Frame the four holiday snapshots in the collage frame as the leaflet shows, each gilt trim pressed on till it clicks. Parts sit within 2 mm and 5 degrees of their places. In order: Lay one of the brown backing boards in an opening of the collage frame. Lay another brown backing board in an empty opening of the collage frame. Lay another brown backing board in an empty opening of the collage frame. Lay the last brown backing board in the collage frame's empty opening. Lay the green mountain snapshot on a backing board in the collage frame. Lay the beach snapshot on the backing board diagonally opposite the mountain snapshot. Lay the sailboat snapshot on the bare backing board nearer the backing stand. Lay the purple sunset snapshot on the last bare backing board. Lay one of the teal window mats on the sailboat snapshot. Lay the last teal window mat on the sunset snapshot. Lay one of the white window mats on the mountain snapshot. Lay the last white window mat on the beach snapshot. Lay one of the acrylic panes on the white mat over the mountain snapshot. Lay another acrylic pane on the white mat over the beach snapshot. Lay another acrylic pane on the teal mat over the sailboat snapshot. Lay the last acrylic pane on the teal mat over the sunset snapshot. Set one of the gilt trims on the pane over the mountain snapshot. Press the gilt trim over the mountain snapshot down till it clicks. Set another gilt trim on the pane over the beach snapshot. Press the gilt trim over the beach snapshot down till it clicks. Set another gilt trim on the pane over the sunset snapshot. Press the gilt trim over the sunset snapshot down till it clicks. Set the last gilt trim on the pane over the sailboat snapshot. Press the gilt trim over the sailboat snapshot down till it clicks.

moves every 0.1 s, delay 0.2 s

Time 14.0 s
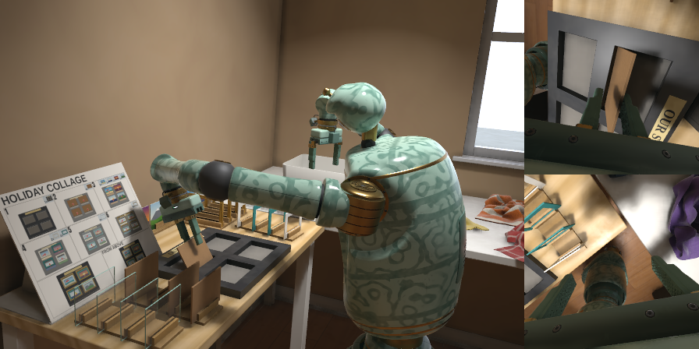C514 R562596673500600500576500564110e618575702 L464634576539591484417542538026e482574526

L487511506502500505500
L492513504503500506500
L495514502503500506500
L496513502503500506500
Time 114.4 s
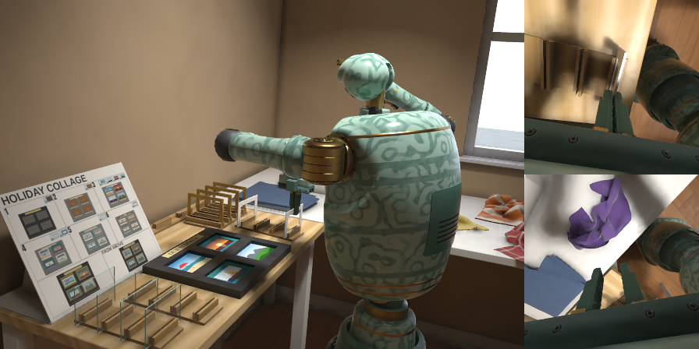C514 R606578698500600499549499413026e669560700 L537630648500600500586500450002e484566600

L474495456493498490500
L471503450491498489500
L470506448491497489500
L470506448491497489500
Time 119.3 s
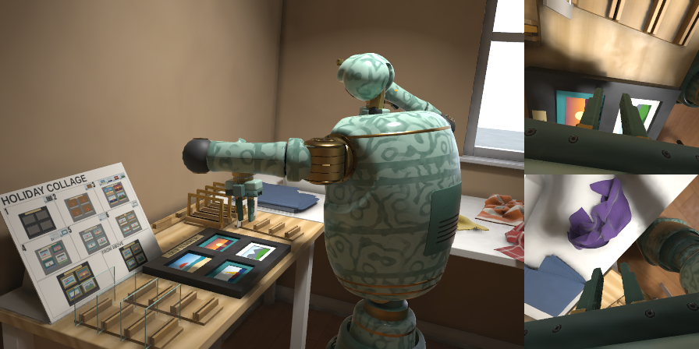C514 R606578698500600499549500413026e669560700 L498633633512599494589487455026e467569567

L501483551503502505500
L500482550503503505500
L500483549504503505500
L500485542503502504500
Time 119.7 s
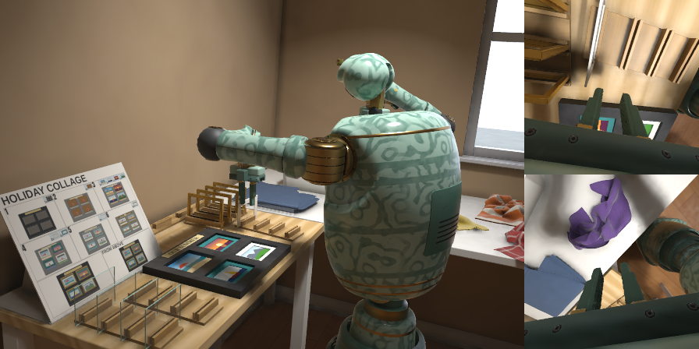C514 R606578698500600499549500413026e669560700 L499626654506600496587493452026e474564585

L500489531502501503500
L499494517502501502500
hold
L499500500501500501500
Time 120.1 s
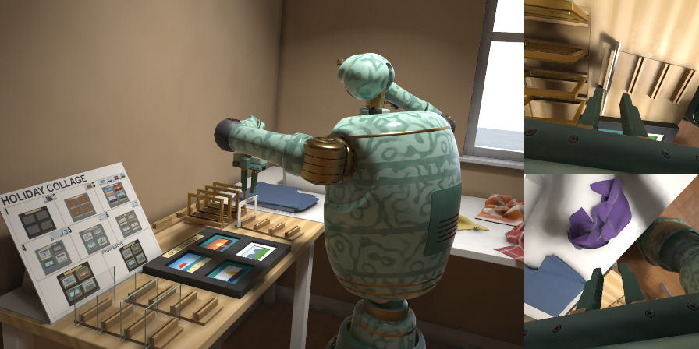C514 R606578698500600499549500413026e669560700 L499620670501600499586499450026e484560599

hold
hold
L501507500
L501516500
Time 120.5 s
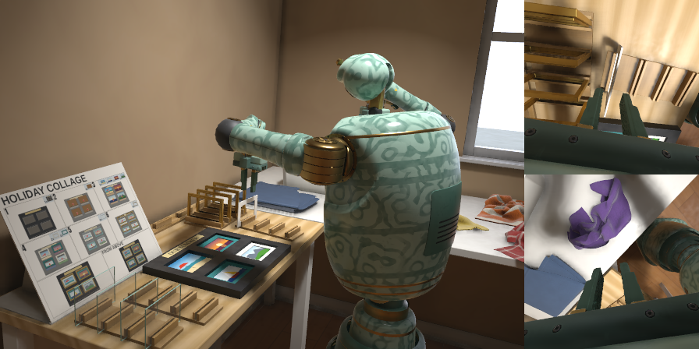C514 R606578698500600499549499413026e669560700 L499620671500600500586500449026e485560600

L501521500500500499500
L500520500
L501519500
L501516500500499500500
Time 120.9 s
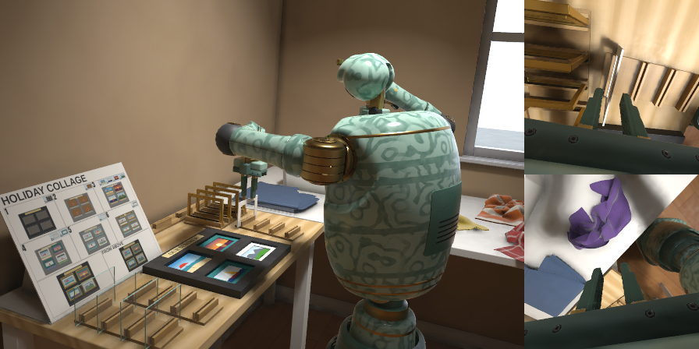C514 R606578698500600499549499413026e669560700 L499627671501600500586499449026e485563601

L501510499
L500503500500500500500
hold
L501499500500500500474
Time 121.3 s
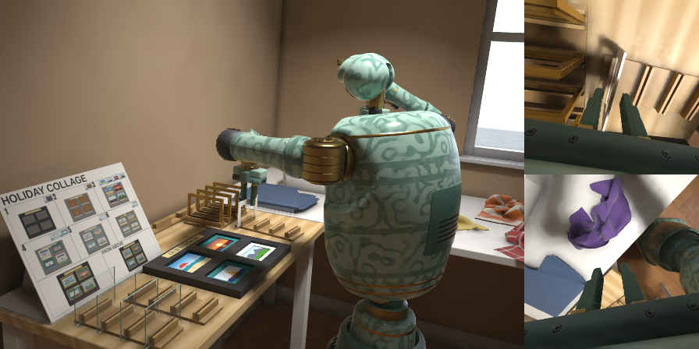C514 R606578698500600499549499413026e669560700 L499633671501600500587499450026e485567601

hold
hold
hold
L500497499
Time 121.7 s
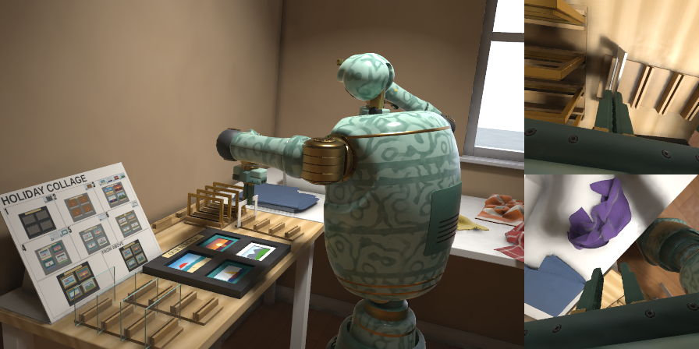C514 R606578698500600499549499413026e669560700 L499632671501600500587499450002e485567601

L500485499
L499472497
L492471484499500499500
L483479469498499497500
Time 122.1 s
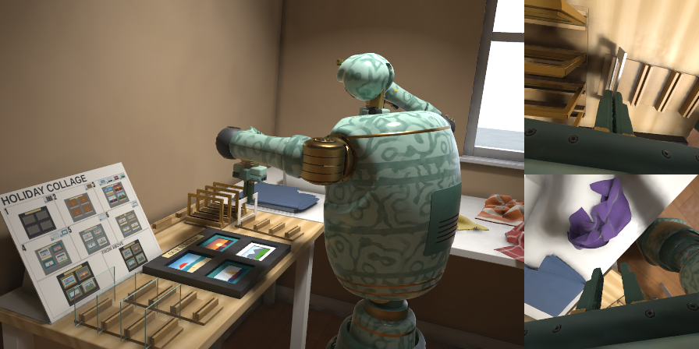C514 R606578698500600499549499413026e669560700 L499629671501600500587499450002e485566601

L478490456497499495500
L477498449496499495500
L479503445495499494500
L480504444494498494500e478505453
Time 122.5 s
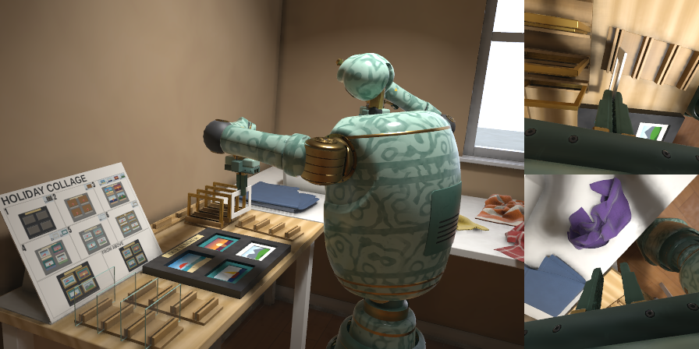C514 R606578698500600499549499413026e669560700 L492621658505600498587495451002e477560591

L480505443494498494500
L481505443494499493500
L481504443494499493500
L481504443494498493500
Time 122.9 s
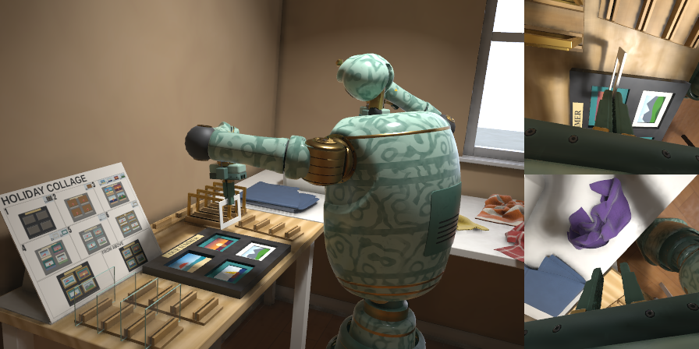C514 R606578698500600499549499413026e669560700 L484623635513599491587485453002e468561571

L481505443494498494500
L481505443494499494500
L481504443494499493500
L481503443494499493500
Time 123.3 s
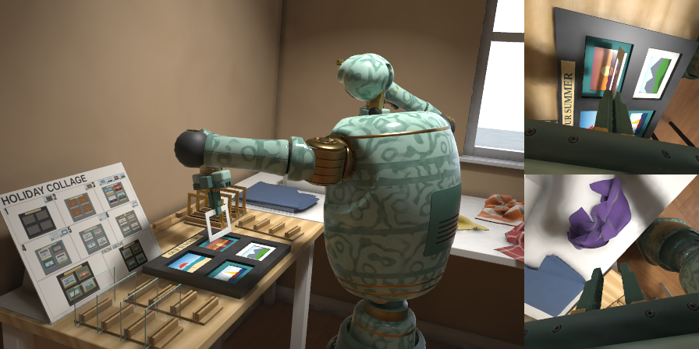C514 R606578698500600499549499413026e669560700 L476625612522596485586473457002e464562551

L481504443494498494500
L482504445494498494500
L484503452495499495500
L488502462496500496500
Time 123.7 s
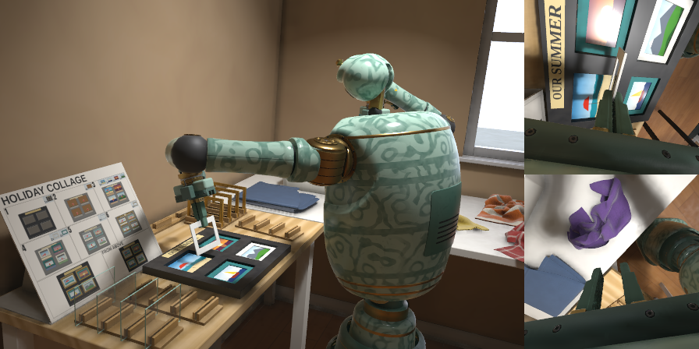C514 R606578698500600499549499413026e669560701 L468626589531593479584462461002e465561534

L493501478497500498500
hold
hold
hold
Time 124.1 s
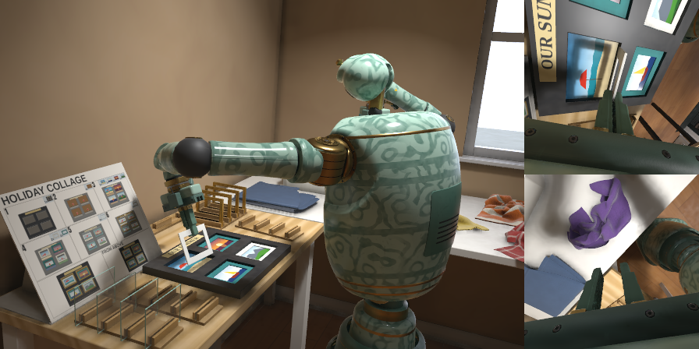C514 R606578698500600499549500413026e669560701 L463627577536590475582457463002e468561524

L501501500501500499500
L502503501
L501504501501500500500
L501504501
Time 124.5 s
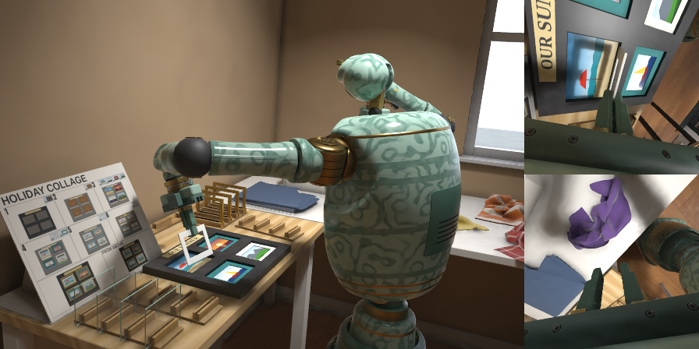C514 R606578698500600499549500413026e669560701 L464627577537590475582456463002e468561524

L502505501
L503506501499500500500
L503504501500500500500
L502503501501500500500
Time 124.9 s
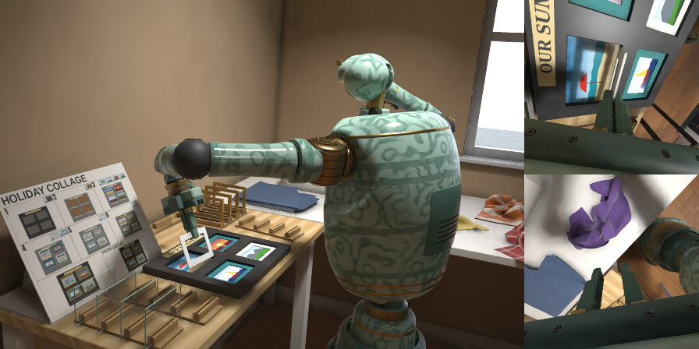C514 R606578698500600499549500413026e669560701 L464630577536590476582457463002e468562524

L502503498503499499500
L502504496505497498500
L502504496505497498500
L501504496504498498524
